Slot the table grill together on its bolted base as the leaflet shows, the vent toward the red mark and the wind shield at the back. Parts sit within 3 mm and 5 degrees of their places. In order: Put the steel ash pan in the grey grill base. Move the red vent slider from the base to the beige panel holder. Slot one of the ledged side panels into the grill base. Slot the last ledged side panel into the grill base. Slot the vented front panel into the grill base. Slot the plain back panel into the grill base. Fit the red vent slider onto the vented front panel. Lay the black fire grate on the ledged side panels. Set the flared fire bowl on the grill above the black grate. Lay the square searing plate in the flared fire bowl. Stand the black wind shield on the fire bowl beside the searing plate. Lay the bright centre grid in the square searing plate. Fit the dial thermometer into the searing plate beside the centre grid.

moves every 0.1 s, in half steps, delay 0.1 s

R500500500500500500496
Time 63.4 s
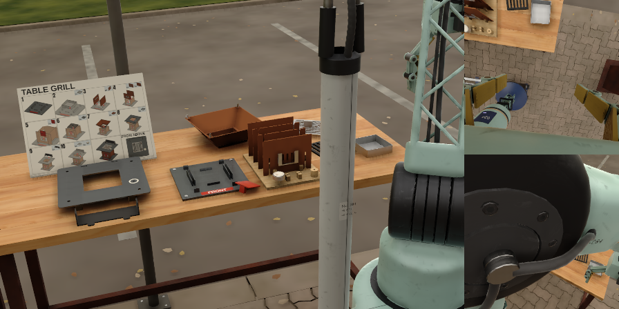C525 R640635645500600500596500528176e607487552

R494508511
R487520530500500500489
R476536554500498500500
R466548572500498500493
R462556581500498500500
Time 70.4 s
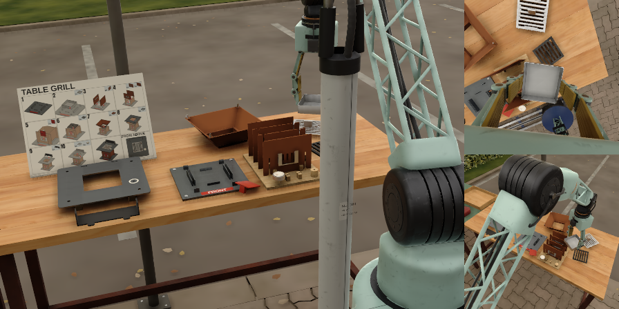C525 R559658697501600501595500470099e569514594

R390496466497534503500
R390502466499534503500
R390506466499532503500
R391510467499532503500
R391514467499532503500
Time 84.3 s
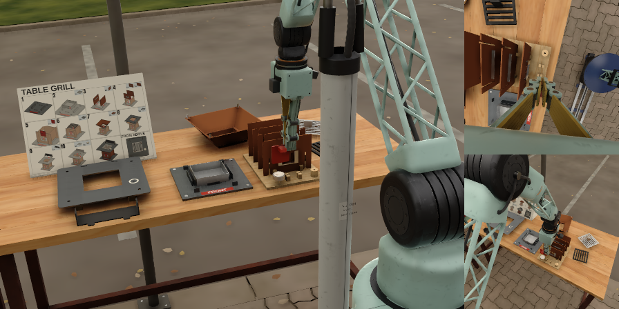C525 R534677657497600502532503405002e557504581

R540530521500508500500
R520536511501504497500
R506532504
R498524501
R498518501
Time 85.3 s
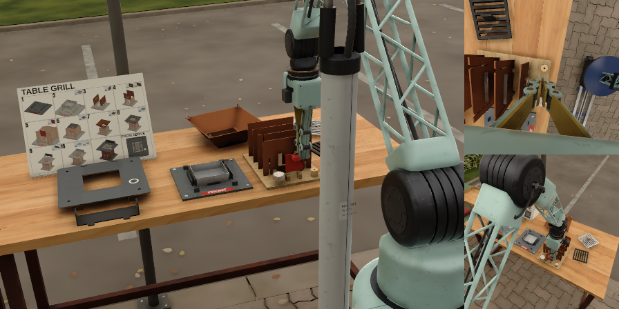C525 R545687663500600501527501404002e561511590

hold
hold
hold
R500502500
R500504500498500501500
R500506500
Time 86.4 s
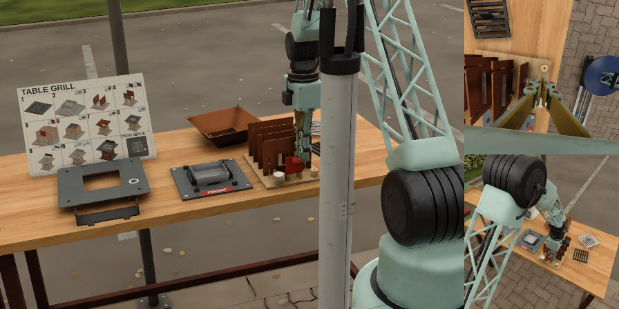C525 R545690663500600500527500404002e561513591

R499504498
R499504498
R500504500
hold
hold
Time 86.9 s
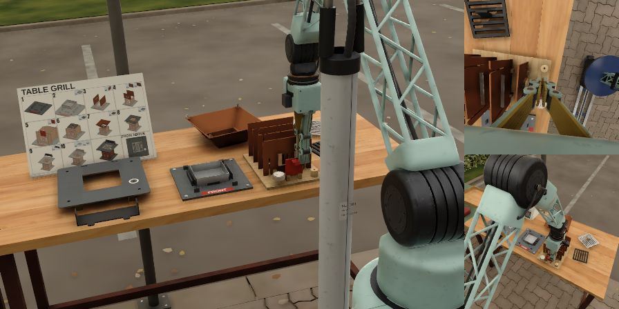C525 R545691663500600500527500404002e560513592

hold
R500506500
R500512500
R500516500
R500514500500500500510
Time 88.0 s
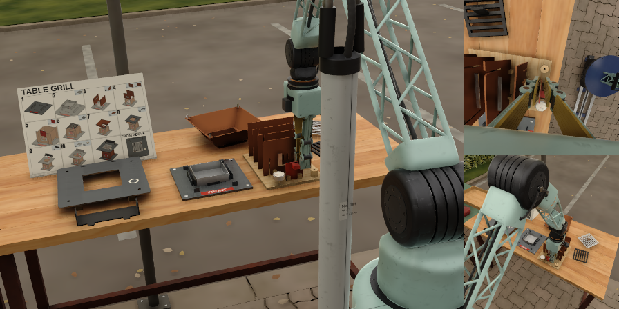C525 R545694663500600500527500404016e560515594

R500454500
R500428500501500502503
R499418503500500500506
R493406510500500500500
R488398516500500500503
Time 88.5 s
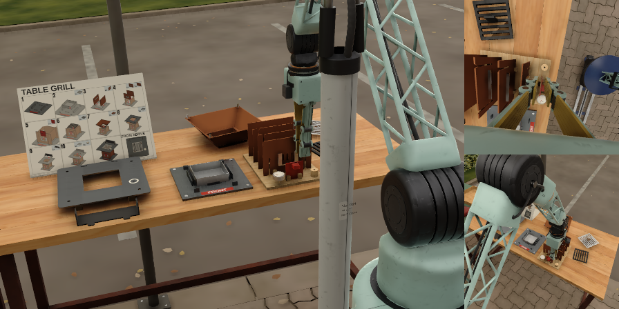C525 R545682663499600501527501404022e562508586

R479402531
R469416549500500500503
R454452569
R448490580
R450528575500500500500
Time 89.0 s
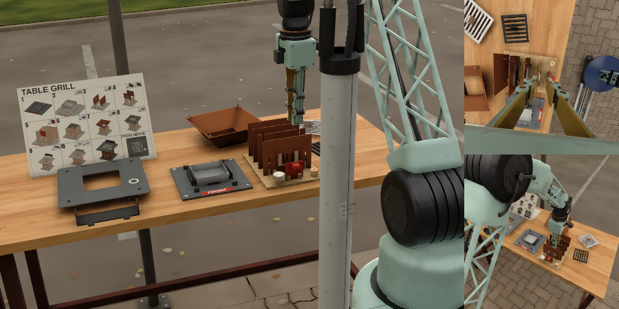C525 R538659672499600502527502404028e561503580

R462546557
R479544531
R491536515
R500522500
R500514500
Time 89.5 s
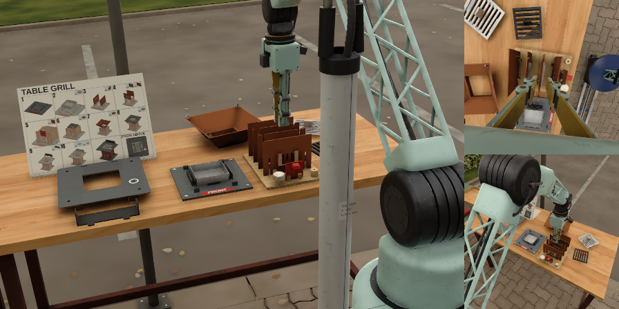C525 R530667685500600501527501404028e555514591

R500510500
hold
R500502500
hold
hold
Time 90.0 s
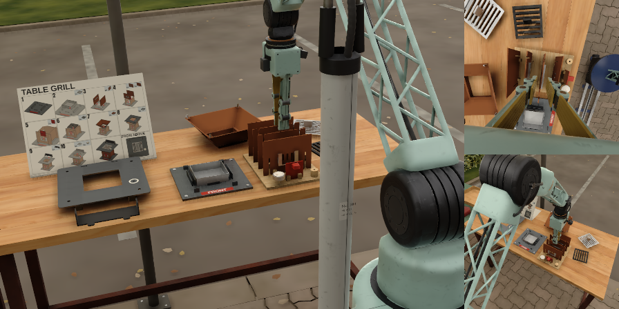C525 R530669685499600502527502404028e555514592

R500516500
R501532502502500499500
R499542503
R498538501
R500534500
R501530502
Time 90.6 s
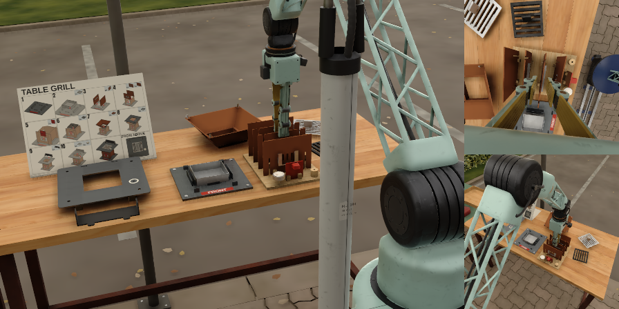C525 R530676685499600502527503404028e554517595

R500516500
hold
hold
R500500500500500500472
hold
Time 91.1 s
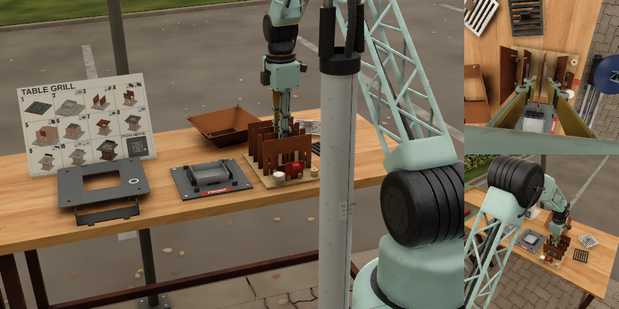C525 R530680685499600503527503404028e554519596

hold
hold
hold
hold
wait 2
R500478500
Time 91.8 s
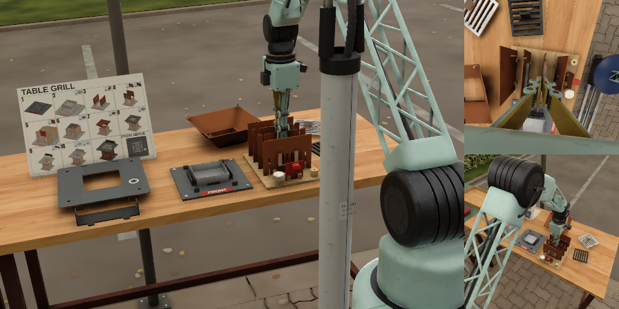C525 R530681685500600503527503404003e554519596

R500456500
R499432498
R495420498
R480410496
R464400492
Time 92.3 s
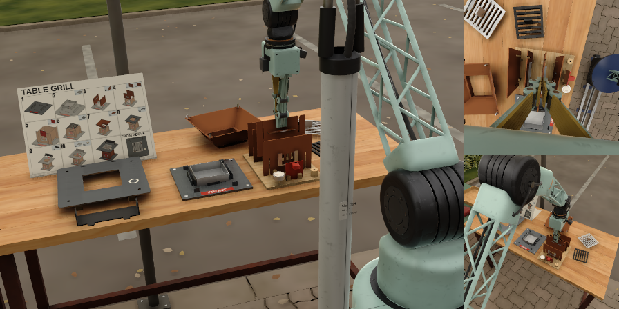C525 R530669685499600503527503404003e555514591

R444410488499496498500
R431426483499490498500
R426448482500480500500
R428460482498468501500
R434472484498462501500
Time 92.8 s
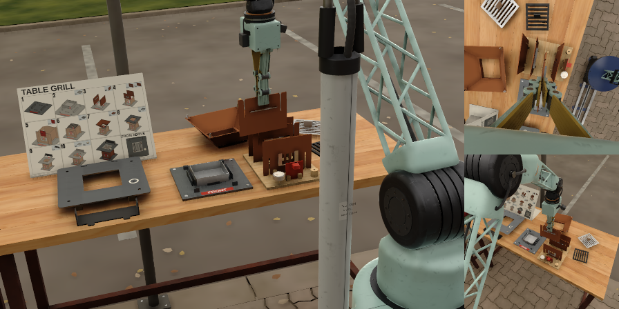C525 R516649681500600503534503406003e549507581

R436482485498462501500
R438488484498462501500
R438490484498462501500
R439494486500462500500
R441500485500462500500
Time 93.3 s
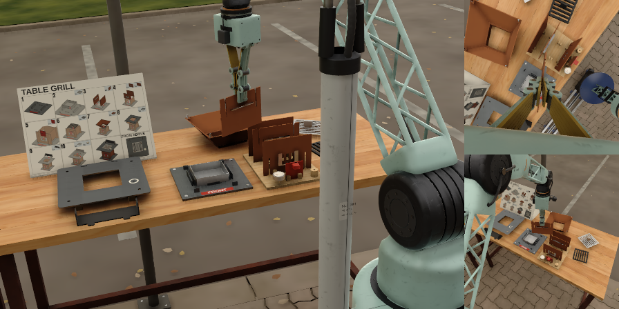C525 R498644677500600502567501425003e542507579

R443502484500462500500
R443504484498462501500
R443506486498462501500
R444510488499462503500
R446514487501462502500
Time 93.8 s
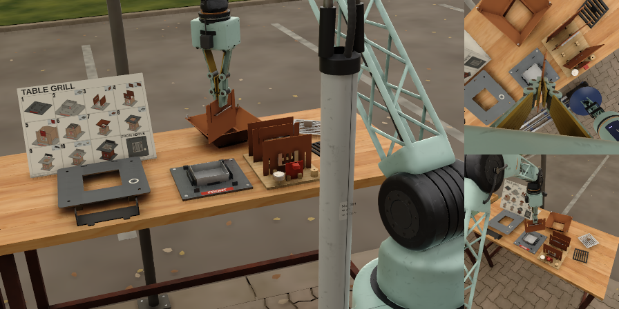C525 R483646673501600501588500453003e533510578

R445518485501464502500
R445520485500464500500
R448524486498462501500
R450530487498462501500
R451536489501462502500
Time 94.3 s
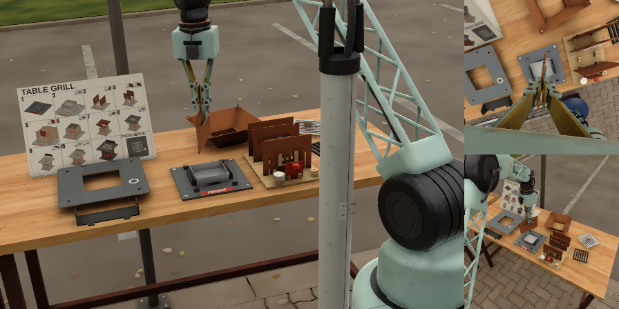C525 R469652670501600500599499485003e525514579

R453542488501462502500
R459548487500464500500
R468554492498466501500
R475556494499468503500
R488550497499476503500
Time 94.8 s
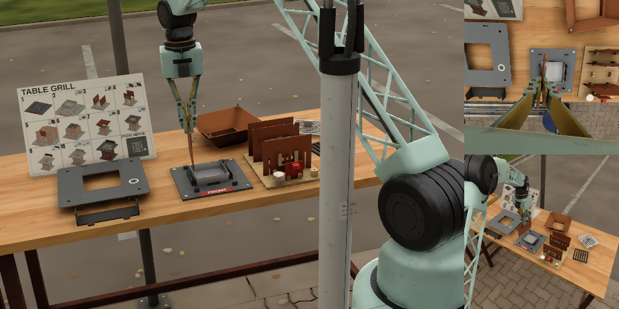C525 R458665667501600500598499518003e516521582

R497534497501486502500
R500520500
R502514499
R502508499
R502504499
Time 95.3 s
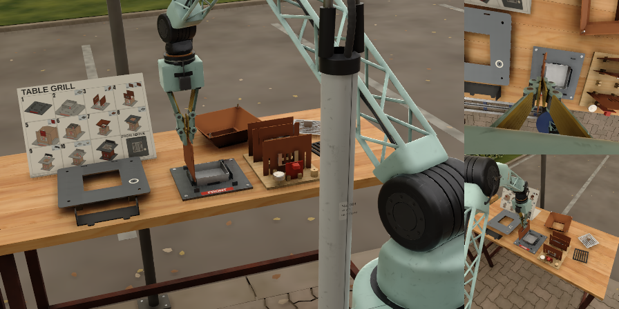C525 R457673667500600500596500527003e514525585

R500500500
hold
R500498500
hold
hold
R502504499
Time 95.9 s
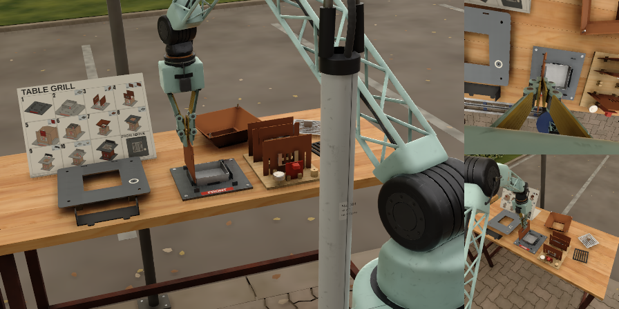C525 R457674667500600500596500527003e514526585

R502512499
R500518500
R500516500
R500514500502500499500
R500516500
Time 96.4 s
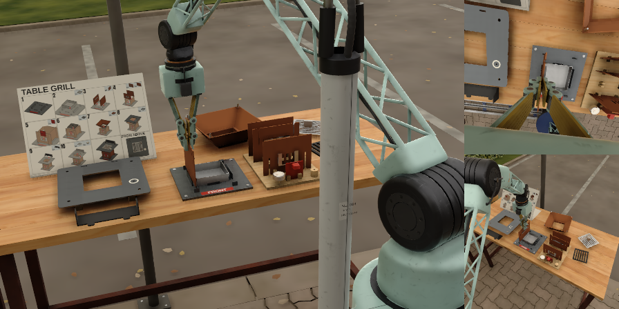C525 R458678667500600500596500527003e513527586

R499516498
R500516500
hold
hold
R500502500500500500516
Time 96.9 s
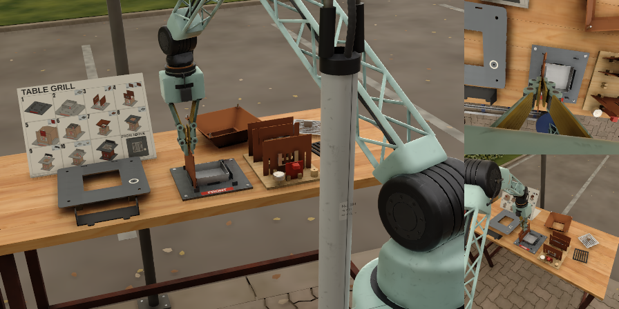C525 R457681667501600501596499527003e512529587

hold
hold
hold
hold
hold
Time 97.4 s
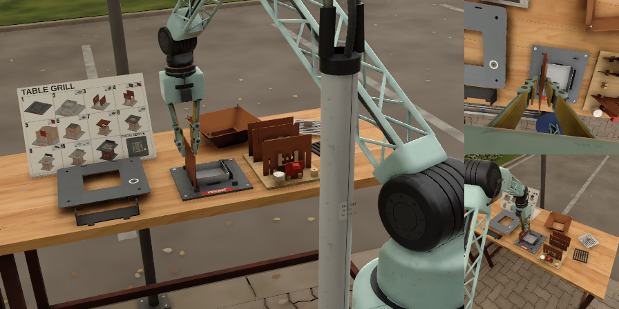C525 R457681667501600501596499527022e512529587

R500478500
R503456501500498500500
R511438504500492500500
R522440510500482500500
R539450520500472500500
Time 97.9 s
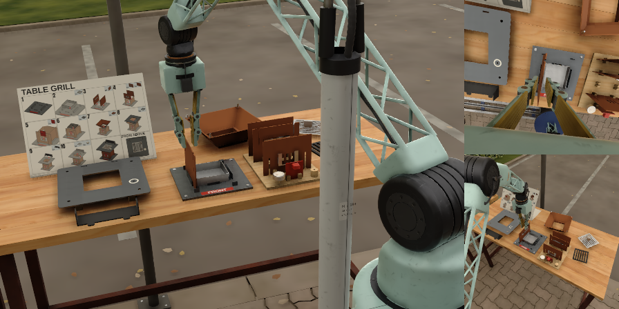C525 R459672667500600501595499531022e514525585

R554462524497466499500
R562476527497464499500
R562480527499462498503
R559484524500462500500
R558488527500462500500
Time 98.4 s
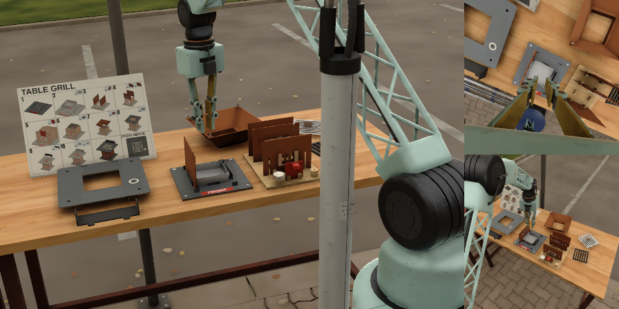C525 R472664673500600501583500556022e523520585

R558490527501464497500
R557488525501464497500
R554490524501462497500
R557494525502462499500
R556494523500464500500
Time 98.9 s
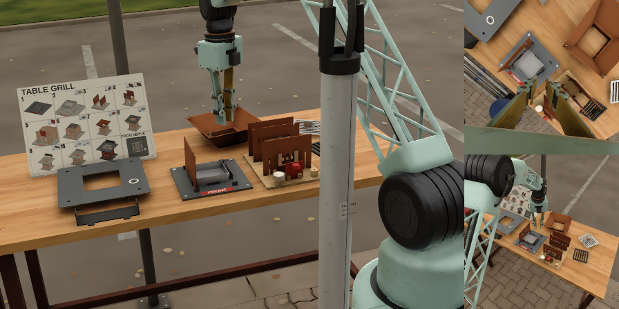C525 R486661679500600501559499580025e532518587

R556494523499464498500
R555496526501462497500
R554498524501462497500
R557498525502464499500
R558500527502464499503
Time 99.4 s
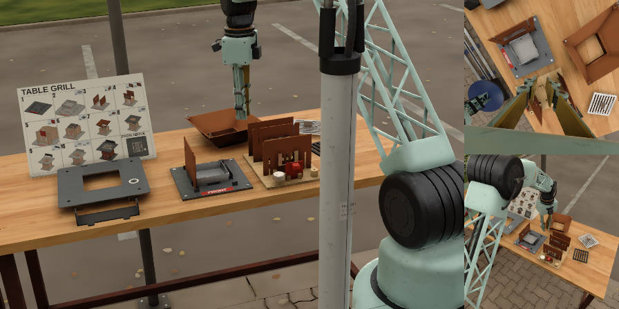C525 R502660686499600501526499597025e540517590

R560500526502462499500
R560504526501462497500
R562508527501464497500
R563510529502464499500
R563520529502464499500
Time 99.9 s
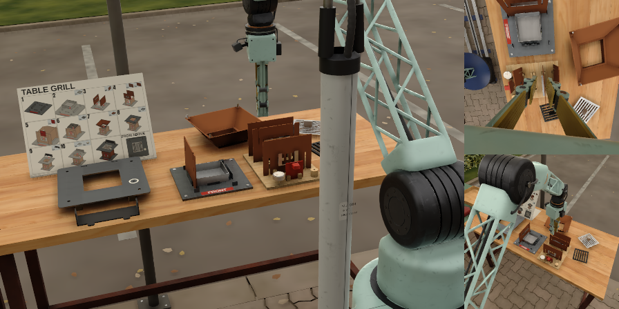C525 R516661692499600502495498600028e548518594

R554528524502468499500
R533534516501480497500
R513530505501492497500
R501522502
R500512500
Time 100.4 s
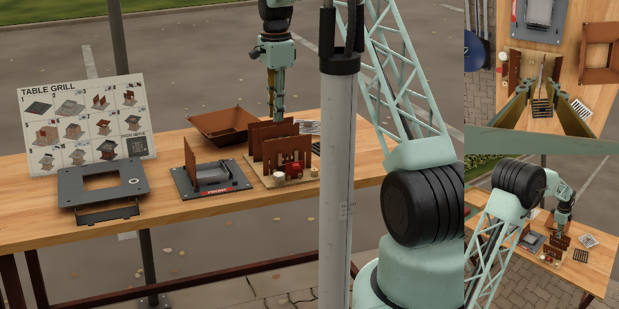C525 R527668697499600501473498596028e554521599

R500504500
R500504500
hold
hold
hold
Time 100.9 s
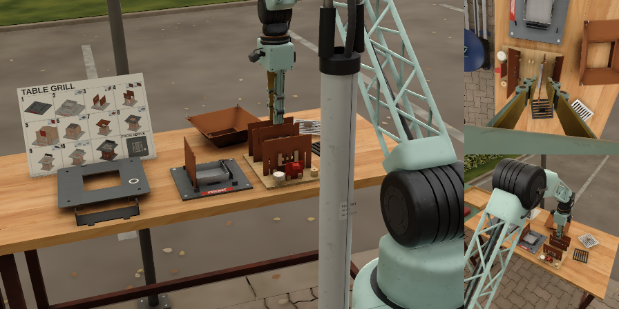C525 R527670697500600502473498596028e553522599

R500516500
R498532501
R498542501
R500538500503500501500
R500534500503500501500
R501530502
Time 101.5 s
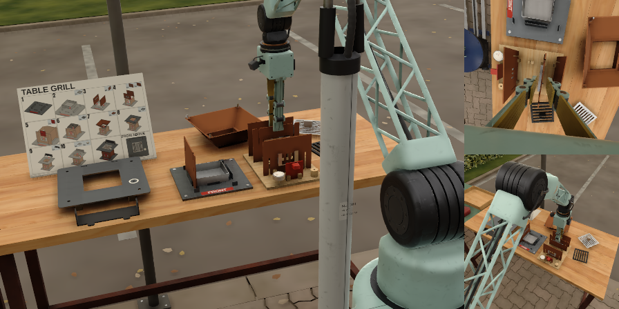C525 R527676697500600502473498596028e552525602

R499518503
R500506500
hold
R500500500500500500472
hold
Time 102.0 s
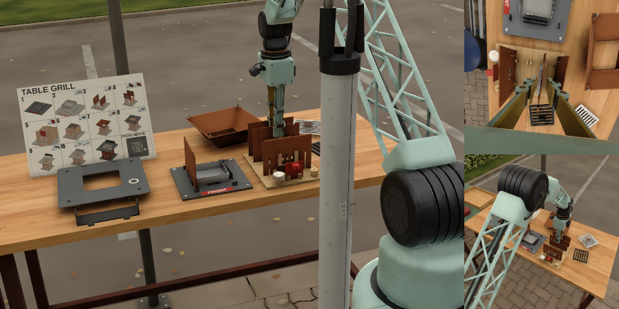C525 R527681698499600503473497596028e552527603

hold
hold
hold
hold
hold
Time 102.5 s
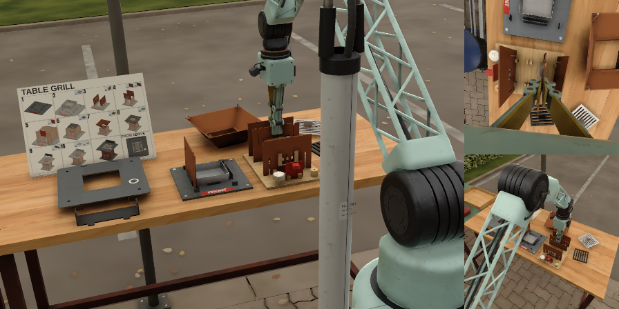C525 R527681698499600503473497596003e552527603

hold
R500478500
R499454498500502500500
R498430496500510500500
R495422498500522500500
R487422495498532501500
R480422489498536501500
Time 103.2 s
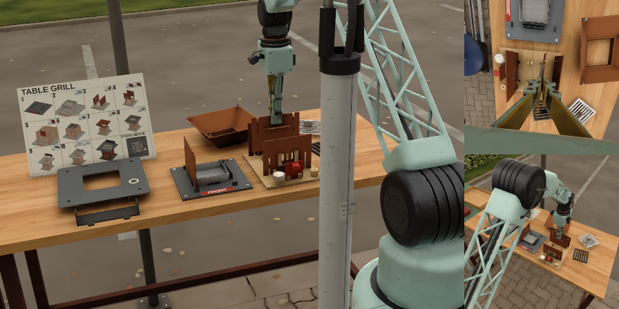C525 R527670697499600503480497598003e553521598

R473430484498538501500
R465438481498538501500
R460446479498540501500
R457452478498540501500
R455458474498540501500
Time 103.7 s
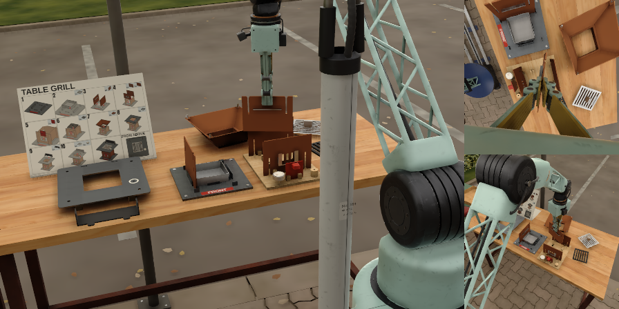C525 R519653693500600503515497599003e550514590

R451464474498538501500
R448474473496538502500
R448478471496538502500
R447488469498540501500
R446496467498540501500
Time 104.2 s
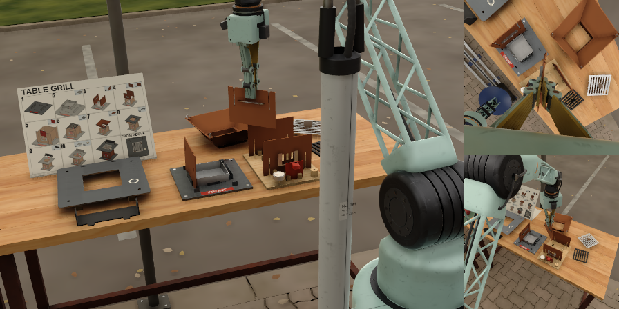C525 R506645686500600501549499587003e545511585

R445510470498538501500
R448522473498538501500
R454534475499538503500
R461542476499540503500
R467552480499540503500
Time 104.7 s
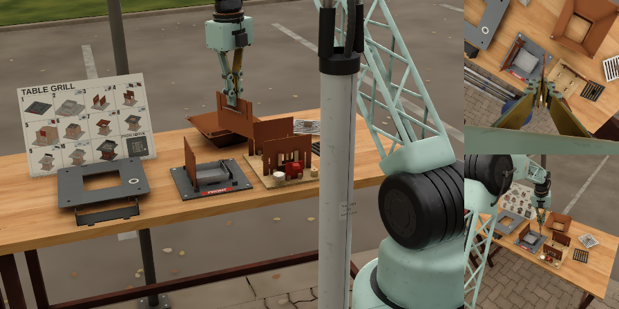C525 R493649679501600501577499564003e537512582

R473562484498538501500
R482568488498536501500
R489568494500534500500
R494556496500526500500
R497542499501516502500
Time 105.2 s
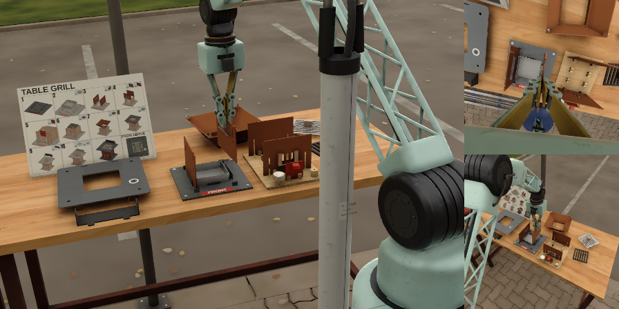C525 R487665675501600500594500534003e531517586

R500524500501508502500
R502514499
R499508498
R499504498
R500502500
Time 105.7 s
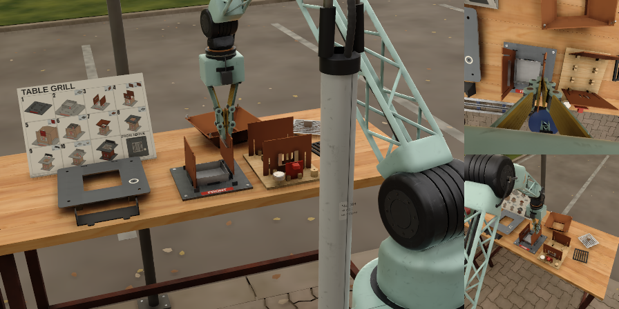C525 R486673675500600500596500527003e530520589

R500502500
hold
hold
hold
R500504500
